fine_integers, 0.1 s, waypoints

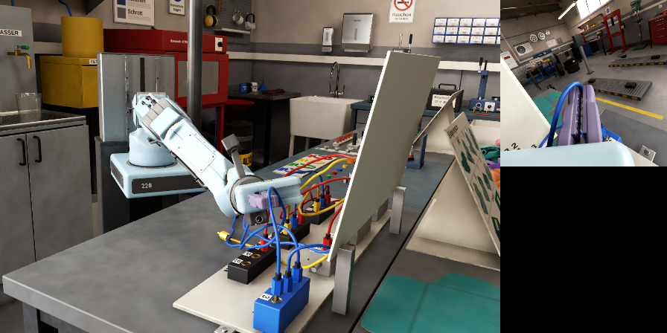R 960 -51 186, 96 -19 21, -16 -98 -15, 4. Camera 1506 -349 393, -87 43 -24, 43 90 4
95957,-5092,18592,19168,-3389,24194,367

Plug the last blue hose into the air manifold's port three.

96084,-5064,18627,19235,-3384,24134,28
